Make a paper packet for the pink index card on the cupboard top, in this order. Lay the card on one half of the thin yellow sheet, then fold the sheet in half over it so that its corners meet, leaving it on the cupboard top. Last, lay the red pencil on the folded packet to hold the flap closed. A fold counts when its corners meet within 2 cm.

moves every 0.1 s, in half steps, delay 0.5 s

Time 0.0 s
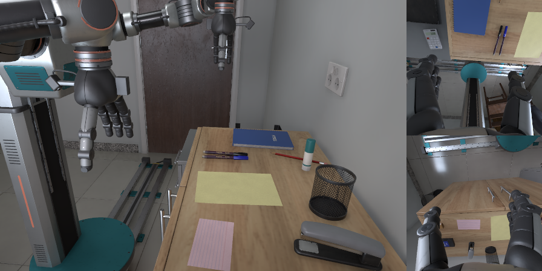C522 R454553371500600500509500600126t500425645i523574647m500574647r477574647e386507324 L517528479500600500491500400126t500576645i523426647m500426647r477426647e486488554

hold
B500495500
B500484500
B500469500
B500455500
B500446500
B500443500
B500446501
B500454501
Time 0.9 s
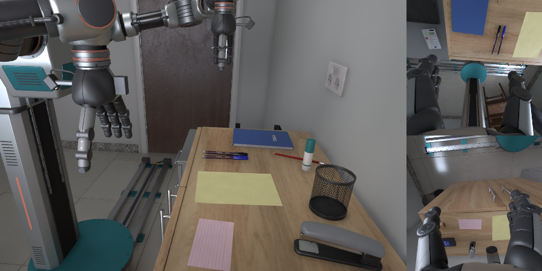C522 R453553368500600499509501600126t500425645i523574647m500574647r477574647e386507321 L517528476500600499491499400126t500576645i523426647m500426647r477426647e486488552

B500466500
B500481500
hold
hold
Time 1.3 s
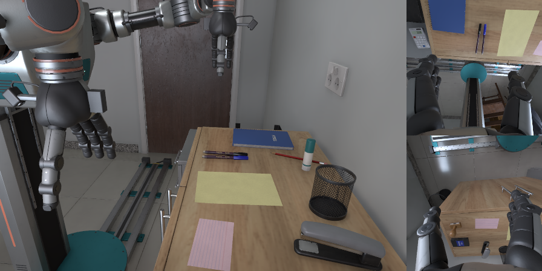C522 R451554343500600500509500600126t500425645i523574647m500574647r477574647e384507299 L514528451500600500491500400126t500576645i523426647m500426647r477426647e484488530

hold
hold
hold
hold
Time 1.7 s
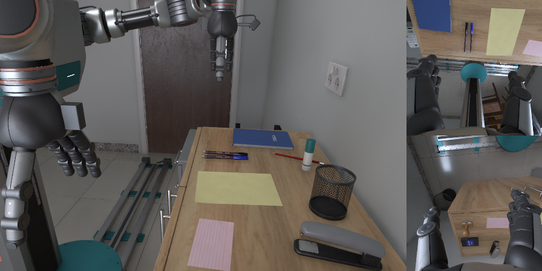C522 R450554329500600500509500600126t500425645i523574647m500574647r477574647e383507284 L513528438500600501491501400126t500576645i523426647m500426647r477426647e483488514

hold
hold
hold
hold
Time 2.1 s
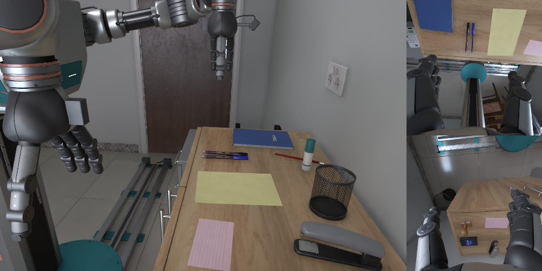C522 R450553332500600500509500600126t500425645i523574647m500574647r477574647e383507284 L513528440500600500491500400126t500576645i523426647m500426647r477426647e483488515

R523508508493486494500t500505500i500495500m500495500r500495500 L502514490494500501500t500495500i500505500m500505500r500505500
R547516517487470490500t500510500i500490500m500490500r500490500 L505530481487500501500t500489500i500511500m500511500r500511500
R560520524484464487500t500511500i500489500m500489500r500489500 L509544476481498502500t500488500i500512500m500512500r500512500
R565522524483462486500t500510499i500489499m500489499r500489499 L510550472478498501500t500490500i500511500m500511500r500511500
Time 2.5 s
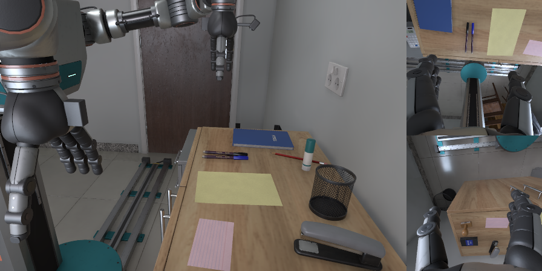C522 R450553331500600500509500600126t500425645i523574647m500574647r477574647e383507284 L513528440500600500491500400126t500576645i523426647m500426647r477426647e483488515

R562522523481460486500t500508499i500489499m500489499r500489499 L508554468477498501500t500492500i500511500m500511500r500511500
R560522522481460486500t500507500i500489500m500489500r500489500 L507556465475498502500t500494500i500511500m500511500r500511500
R561522521483460486500t500506500i500488500m500488500r500488500 L508558464472498501500t500494500i500511500m500511500r500511500
R562522523483460486500t500506500i500487500m500487500r500487500 L511558465472500501500t500494500i500511500m500511500r500511500
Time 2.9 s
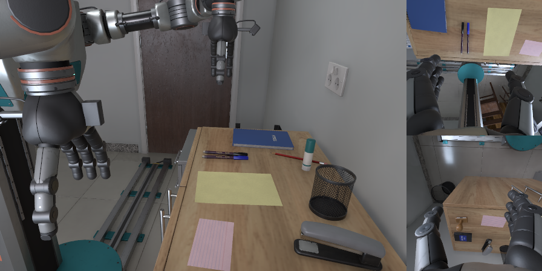C522 R457556333505600494495506600117t500431646i523566647m500566647r477566647e389511284 L514532437499600494491494401117t500569645i523434647m500434647r477434647e483491515

R562522523482460484500t500508500i500490500m500490500r500490500 L511560465474500500500t500492499i500510500m500510500r500510500
R562522523482460484500t500509499i500495500m500495500r500495500 L508560464474498500500t500491499i500504500m500504500r500504500
R561522521483460486500t500510499i500497500m500497500r500497500 L508558464474498500500t500491500i500504500m500504500r500504500
R561522521483460486500t500510500 L509558466474498500500t500490500
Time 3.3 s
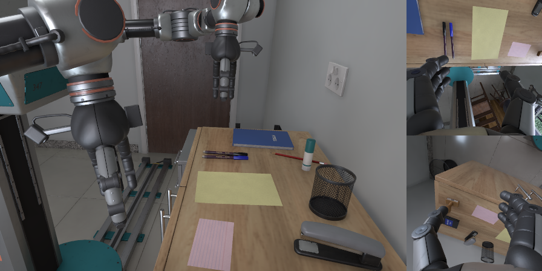C522 R471560338518597484467521592095t500441645i523553647m500553647r477553647e403518288 L515544429498597476493476403095t500559646i523447647m500447647r477447647e484502517

R561522521482460484500t500505500i500495500m500495500r500495500 L509558466475498502500t500495500i500505499m500505499r500505499
R561524521482460484500t500500501i500499500m500499500r500499500 L508556468475498502500t500500499i500501500m500501500r500501500
R561524520483460486500t500503500e514510507 L507552471478498501500t500497500
R561524520483460486500i500502500m500502500r500502500e514506507 L507548475482498499500t500491499i500504500m500504500r500504500
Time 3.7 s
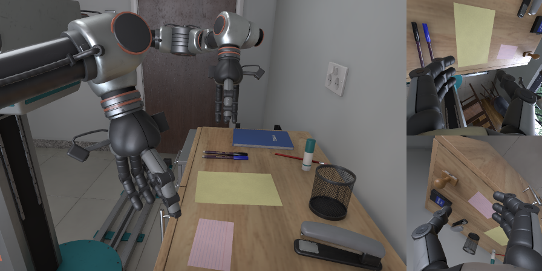C522 R485565343534592479445537574076t500449645i523542647m500542647r477542647e411523291 L517556421497591458494458410077t500551645i523457647m500457647r477457647e483515519

R561524520485460485500 L506542478485500500500t500481498i500509499m500509499r500509499
R558528519485462485500i500501500m500501500r500501500 L504540483487500501500t500499500i500501500m500501500r500501500
R548534514486468488500 L502536490491498499500i500496500m500496500r500496500
R535538511490476491500 L500532496
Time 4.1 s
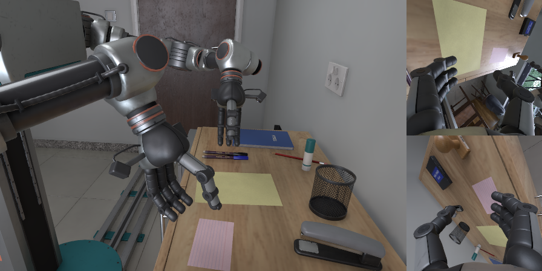C522 R499570347550584480431553549068t500454645i523539647m500539647r477539647e417527294 L519569413497582442496442419069t500546645i523460646m500460647r477460647e481528519

R518538505 L500526500
R503532501499496498500 L500522500
R499520498 L500512500
hold
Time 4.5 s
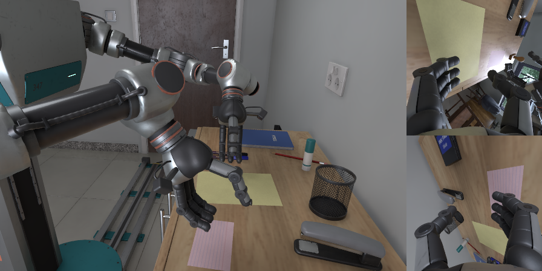C522 R512576351563577486426564521066t500457645i523541647m500541647r477541647e421529297 L520578409496575434496434425055t500536644i523464646m500464646r477464646e478538517

hold
hold
R500512500 L500512500
R499522498500498500500 L502522499
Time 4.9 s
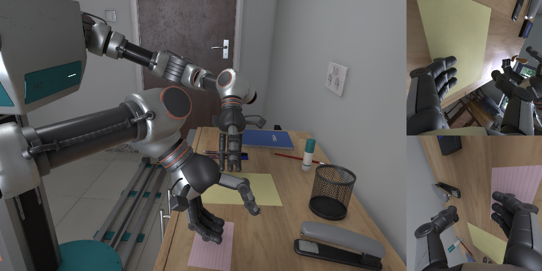C522 R516583353566574488427567512066t500457645i523541647m500541647r477541647e421532298 L521583409497575433497433426065t500542645i523459646m500459646r477459646e477542517

R499524498 L502524499
R499518498 L502518499
L501510497
hold
hold
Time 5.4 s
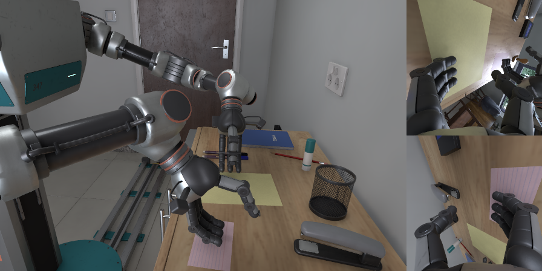C522 R516584353566574489427567513066t500457645i523541647m500541647r477541647e421533298 L521584409497575433496433425066t500542645i523459646m500459646r477459646e477542517

R497504499 L497502499
R478504501500498500500i500502500m500502500r500502500 L479504502498502501500
R456504504500496500500 L459504505498504501500
R441504506500494500500 L446504506500504500500r500498501
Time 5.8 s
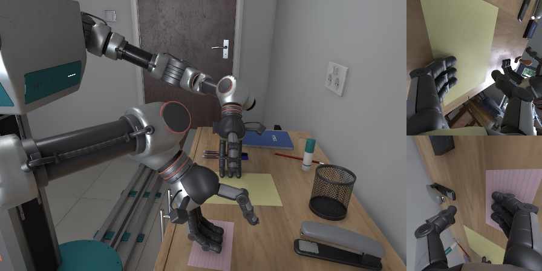C522 R516587352566574489427567512065t500457645i523540646m500540646r477540646e420534298 L521588408497575433496433425065t500542645i523459646m500459646r477459646e476544516

R440504506500494500500i500504501m500504501r500503501 L443504505500504500500i500498501m500498501
R443506505500496500500r500504501 L448504505501504502500
R450506504500496500500 L454506505501504502500
R458508503i500505500m500505500 L460506504i500498500m500497500r500497500
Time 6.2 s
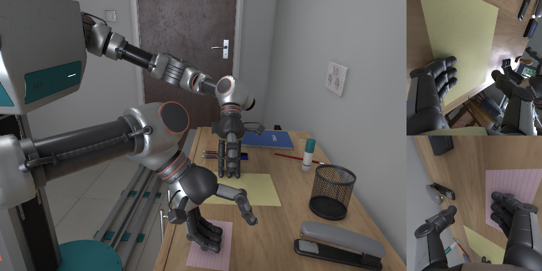C522 R514588352566574490426567511064t500457645i523539646m500539646r477539646e419534298 L519588409497574433496433426065t500542645i523460646m500460646r477460646e476544517

R467508503501498502500r500505500 L468506503i500497500r500496500
R479508502501498502500i500506500m500506500r500506500 L483506501498502501500m500496500
Ri500507500 Li500496500r500495500
Rm500507500r500507500 Lm500496500
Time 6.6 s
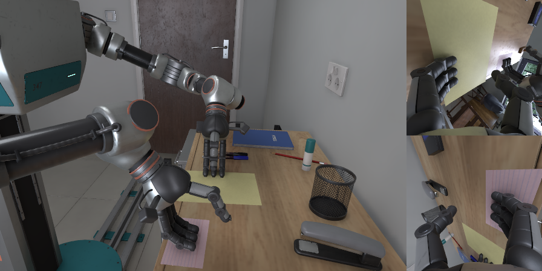C522 R502588354567574492427567509064t500457645i523539647m500539647r477539647e412532294 L508588410495575434494433426065t500542645i523460647m500460647r477461647e474545523

L499506498501500502500i500496500m500495500
Ri500508500m500508500r500507500 Lr500494500
R496506500t500503500i500500501m500500501r500500501 L500502500t500497500i500501500m500501500r500501500
R477496501t500508500i500492500m500492500r500492500 L503484501t500492500i500508500m500508500r500508500
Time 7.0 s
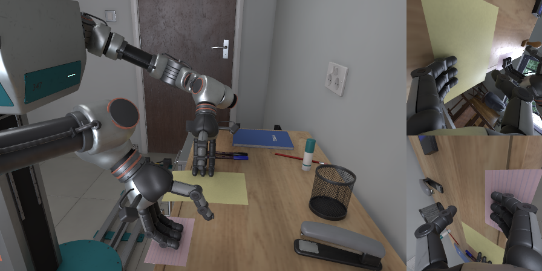C522 R495588355567574494426567507064t500457645i523539646m500539647r477539647e408531292 L501588411494574433493433426064t500542645i523460647m500461647r477461647e473546526

R458488503500498500500t500512500i500489500m500489500r500489500 L511466504t500488500i500512500m500512500r500512500
R441490504500498500500t500505500i500498500m500498500r500498500 L534462514504500498500t500488500i500512500m500512500r500512500
R431502506t500509498i500496499m500496499r500496499 L558474523510500498500t500488500i500512500m500512500r500512500
R433518505t500502500i500498500m500498500r500497500 L570486526512500497500t500488500i500512500m500512500r500512500
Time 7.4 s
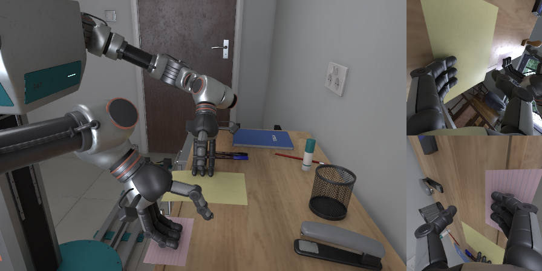C522 R495588355567574494426567507065t500457645i523539646m500539646r477539647e407531292 L501588410494574434492433426065t500542645i523460647m500460647r477460647e473546526

R443530505t500503500i500498500m500498500r500498500 L572496526512498497500t500488500i500512500m500512500r500512500
R473546503t500514497i500492499m500492499r500492499 L567500524510498498500t500487500i500512500m500512500r500512500
R504552498t500501500i500498500m500498500r500498500 L557500521510500498500t500496499i500502499m500502499r500502499
R527526497t500506499i500496499m500496499r500496499 L549500518507500497500t500487495i500507498m500507498r500507498
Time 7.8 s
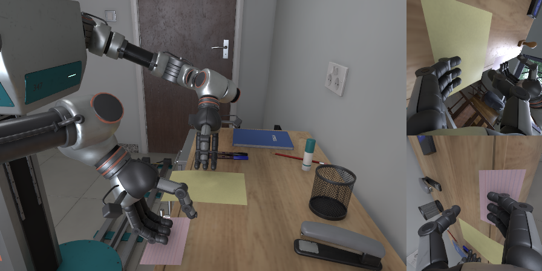C522 R486586356567574494426567507049t500465645i523532647m500532647r477532647e403528290 L504582412494575434492434425046t500533645i523469647m500469647r477470647e475543526

R536494498t500496502i500501501m500501501r500501501e522500506 L541500515506498498500t500496500i500504500m500504500r500504500
R525474498t500497501 L534500514506498498500t500494498i500503499m500503499r500503499
R509468501 L526498510t500486494i500507497m500507497r500507497
R502478499 L513498505504500498500t500501501i500499500m500499500r500499500
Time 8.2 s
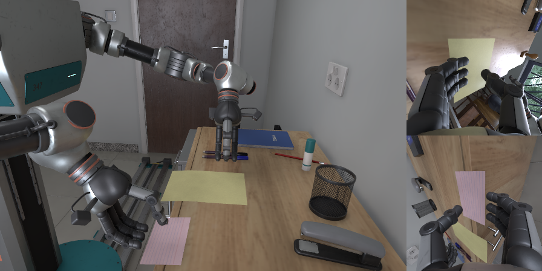C522 R475592357567574494426567507042t500470644i523530646m500530646r477529647e398529289 L519581417496580441492441420020t500520645i523483647m500483647r477483647e478537522

Lt500495499i500503500m500503500r500503500
R500500500 L500502500t500506504i500497502m500497502r500497502
Lt500499500i500500501m500500501r500500501
Lt500491497i500504499m500504499r500504499
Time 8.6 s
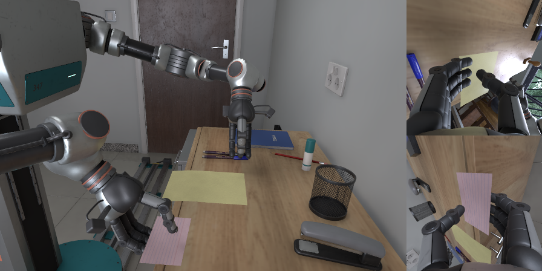C522 R481594356566575494426567507038t500472645i523528647m500528647r477528647e401530290 L529581421497583445491445417007t500513644i523488646m500488646r477488646e479534519

Lt500503502i500500501m500500501r500499501
Rt500515501i500491501m500491501r500491501 Lt500505502i500499501m500499501
Rt500518499
Rt500518499i500491501m500491501r500490501
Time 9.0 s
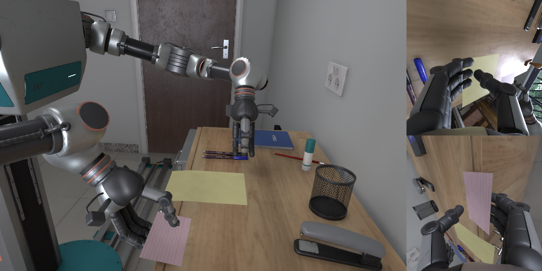C522 R481591356566575494426567507040t500471645i523528647m500528647r477528647e401529289 L531581422497584446491446416001t500508643i523490645m500490645r477490645e480533518

Rt500516497i500489499m500489499r500489499
Ri500489499m500489499r500490499
Rt500507498
Rr500496499
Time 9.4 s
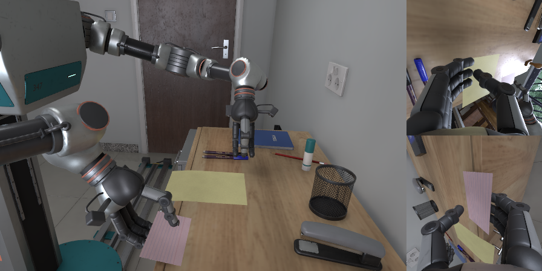C522 R481591356566574494426567507037t500472645i523527647m500527647r477527647e401529289 L531581422497584446491446416002t500509644i523490646m500490646r477490646e480533518

hold
hold
hold
R508474499
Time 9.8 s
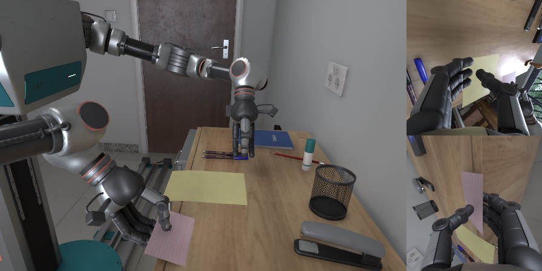C522 R481591356566574494426567507005t500492643i523514647m500514647r477514648e401529289 L531581422497584446491446416005t500512644i523489647m500489647r477489647e480533518

R521450504
R535448526499500498500
R547460554498500496500
R553478573500500496500
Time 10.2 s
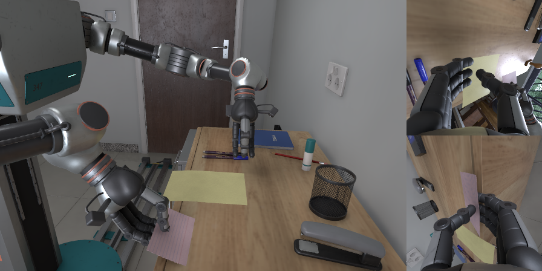C522 R481591356566574494426567507000t500494643i523510647m500511647r477510647e401529289 L531581422497584446491446416006t500512645i523489647m500489647r477489647e480533518

R555494581500500496500e592544556
R552502586499500494500e591542565
R551502587499500494500
R550502585499500494500
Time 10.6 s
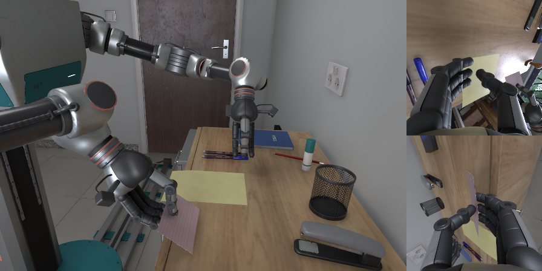C522 R487582360567574494426567507000t500494643i523510647m500511647r477510647e405528290 L530581422498584446491446416006t500512645i523489647m500489647r477489647e480533518

R548502582499500494500
R546502576499500494500
R540504568
R533508557500500496500
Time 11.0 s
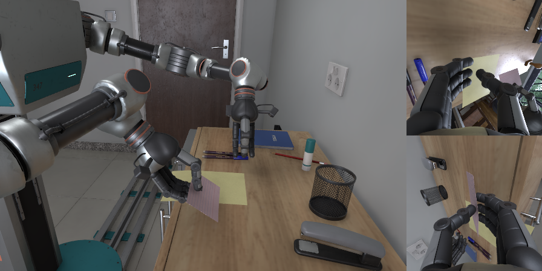C522 R499580377570571494429570506000t500494643i523510647m500511647r477510647e424538302 L531581422497584446491446416006t500512645i523489647m500489647r477489647e480533518

R526512545
R516522526e515508524
R507526510
R501516502
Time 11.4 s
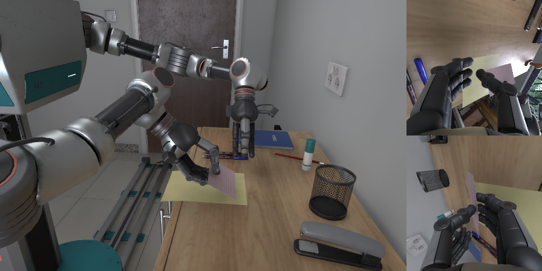C522 R509581395572569494432573506000t500494643i523510647m500511647r477510647e439545317 L531581422497584446491446416006t500512645i523489647m500489647r477489647e480533518

hold
hold
R500502500
hold
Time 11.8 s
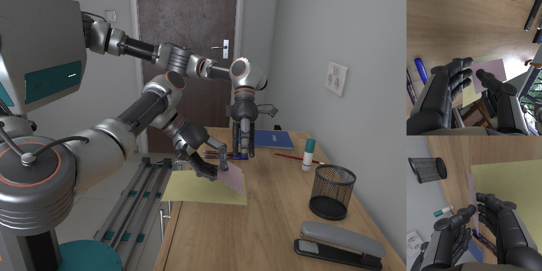C522 R514584403573568493433574506000t500494643i523510647m500511647r477510647e445549327 L531581422497584446491446416006t500512645i523489647m500489647r477489647e480533518

hold
L500500496
R500508500 L499508478
R499516503 L498518464
R499520503 L498530466
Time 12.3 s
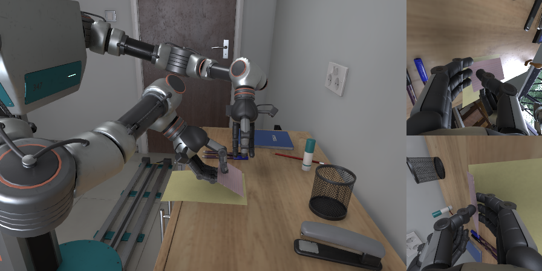C522 R514586403574567494433574506000t500494643i523510647m500511647r477510647e445549327 L531581422497584446491446416006t500512645i523489647m500489647r477489647e480533518

R498518501 L499540478
R496514502 L499542492
R494512502 L499536498
L500528500
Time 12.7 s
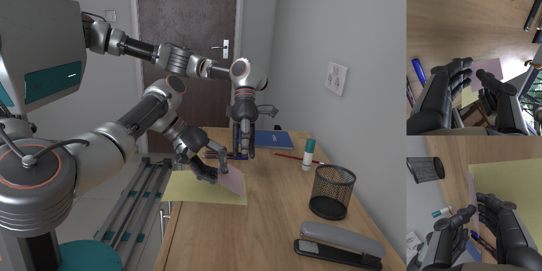C522 R514586403574567494433574506000t500494643i523510647m500511647r477510647e445550327 L531581420497584446491446416006t500512645i523489647m500489647r477489647e480534516

L500520500
L500510500
hold
hold
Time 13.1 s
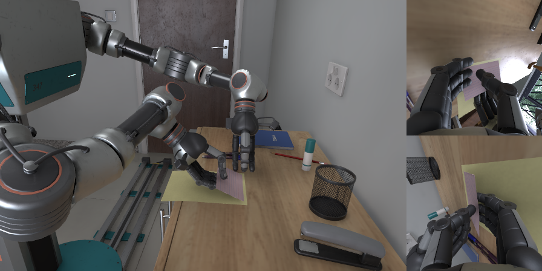C522 R514590403573568494433574506000t500494643i523510647m500511647r477510647e444552328 L530589415497584446491446416006t500512645i523489647m500489647r477489647e479537510

Lm500497500r500497501
R489496490t500488503i500505500m500504499r500505500 Li500499500m500497501r500496502
R468490472500502504500t500480503i500511500m500511499r500512500
R450486465501502506500t500474502i500516500m500517499r500517499 Lm500496501r500495502
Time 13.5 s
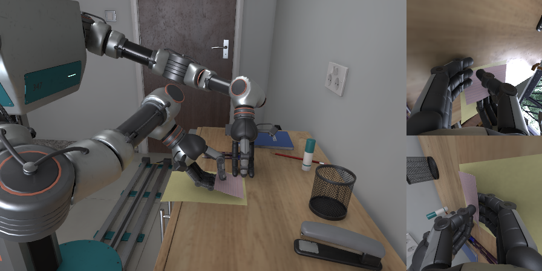C522 R513591404574567494433574506000t500494643i523510647m500511647r477510647e444552328 L530593415497584446491446416004t500512645i523489647m500490646r477491646e478539510

R437484475501500508500t500482501i500514500r500514500
R431488493499500509500t500491499m500509500 Lm500496501r500494502
R427496512499500507500r500503500 L500506500m500496502
R423500524500500504500e500512511
R422500527500500504500e507510517 Lr500493503
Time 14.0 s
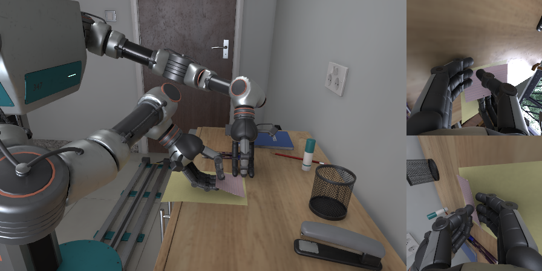C522 R510590401573568493432573506009t500487645i523513647m500514647r477514647e442551325 L530593415497584446491446416004t500512645i523489646m500490646r477491646e478539510

R428506525500500504500e519498518
R436520523500500504500e526490519
R461536517500500504500e527482517 Lm500495502r500493503
R501548506e520478507 Lr500492503
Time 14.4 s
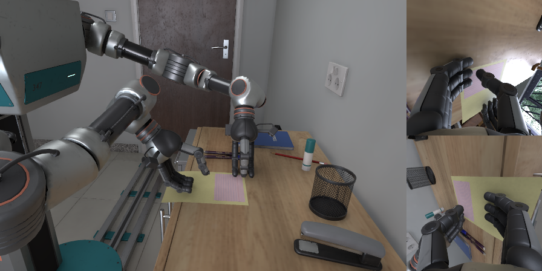C522 R495588399569572494428569507039t500470645i523527647m500527646r477528647e438551321 L530593415497584446491446416005t500512645i523489646m500490646r477491646e478539510

R532538497e513480499
R546508495 Lr500492503
R540482496501500502500
R521468498 Lr500491503
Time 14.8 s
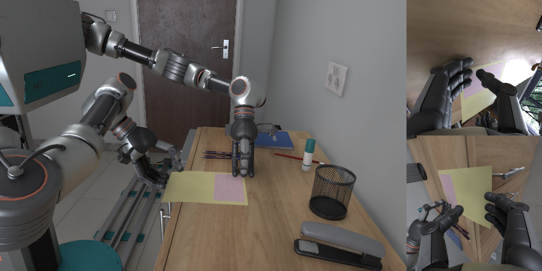C522 R479589405567574494427568506040t500470645i523527647m500528646r477528646e441551324 L530593415497584446491446416005t500512645i523489646m500489646r477490646e478539510

R506472499 Lm500495502
R502486499
Lr500490503
hold
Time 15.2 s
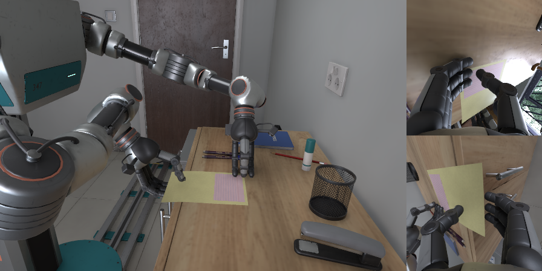C522 R483596405567574494426567507040t500470644i523527647m500528646r477528646e444547325 L530593415497584446491446416006t500512645i523489646m500489646r477490646e478539510

hold
Lm500495502
Rt500508500i500491499m500490500r500490500 Lr500490503
Rt500517500i500491501m500493502r500492502
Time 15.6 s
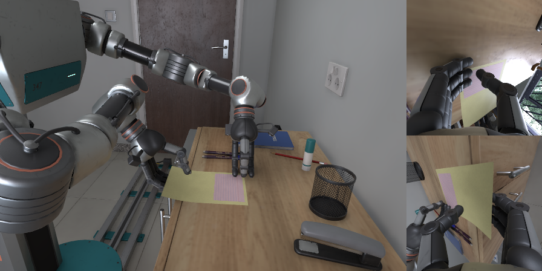C522 R485591405566575494426567507040t500470644i523527647m500528646r477528646e446545324 L530593415497584446491446416006t500512645i523489646m500489647r477490646e478539510

Rt500517500i500491501m500492502r500492502
Rt500518498i500491500m500491500r500491500 Lr500490503
Rt500514498i500490499m500489499r500489499
Lr500489503
Rr500495499
hold
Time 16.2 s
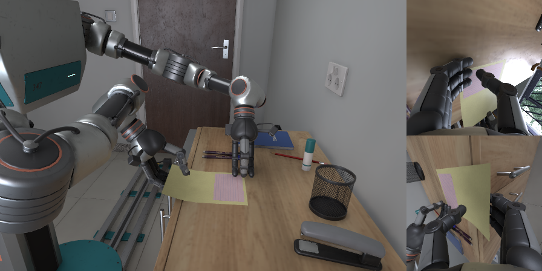C522 R485591405566575494426567507025t500479645i523521647m500522647r477521648e446545324 L530593415497584446491446416006t500512645i523489646m500489647r477489646e478539510

hold
Rt500501499
hold
hold
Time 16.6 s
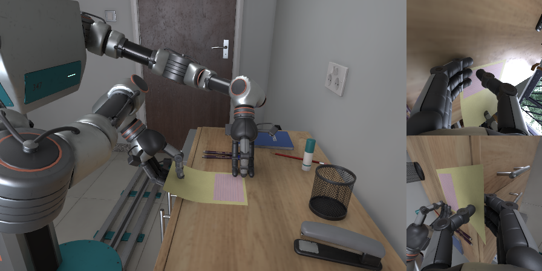C522 R485591405566575494426567507000t500494643i523511647m500511647r477511647e446545324 L530593415497584446491446416006t500512645i523489646m500489647r477489646e478539510

hold
Lm500495501
hold
R503502501
Lr500488503
Lr500488504
hold
R502498499501500502500 Lm500496502
R508488499500500515500
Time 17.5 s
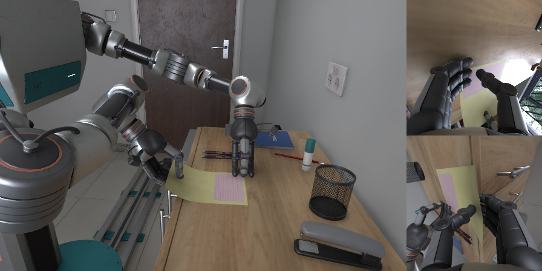C522 R485591405566575494426567507000t500495643i523510647m500511647r477510647e446545324 L530593415497584446491446416006t500512645i523489646m500488647r477489646e478539510

R514476498502500530500
R520472500504500535500
R523474499504500535500
R530476498502500536500
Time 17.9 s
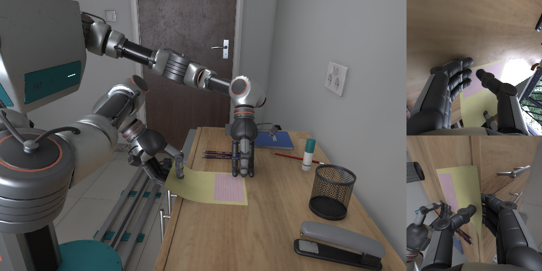C522 R485591405566575494426566507000t500495643i523510647m500511647r477510647e446545324 L530593415497584446491446416007t500512645i523489646m500488646r477489646e478539509

R533478497502500536500 Lm500497501
R536482498503500538500
R540486498502500536500
R547490497504500535500
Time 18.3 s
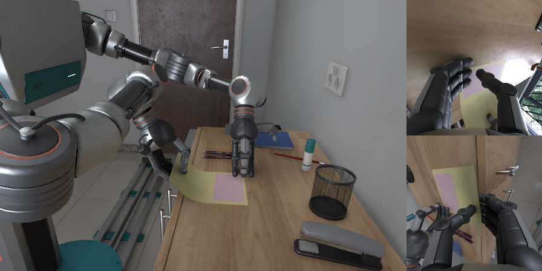C522 R488586404549587495414550508000t500495643i523510647m500511647r477510647e448541324 L530592415497584446491446416007t500512645i523489646m500488647r477489647e478539509

R550496496504500535500
R557502495504500535500
R560512494503500533500
R563522495502500530500
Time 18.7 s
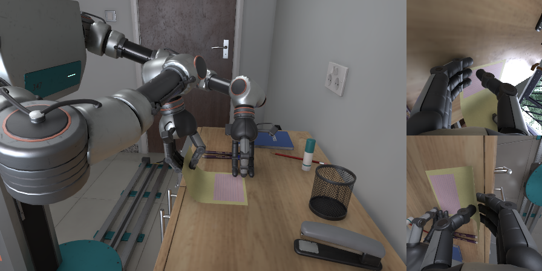C522 R495582404524597497403524509000t500495643i523510647m500511647r477510647e452536327 L530592415497584446491446416006t500512645i523489646m500488647r477489647e478539509

R563530495500500526500
R559534494502500519500 Lr500488504
R554536494500500511500
R545532494500500504500 Lm500497501
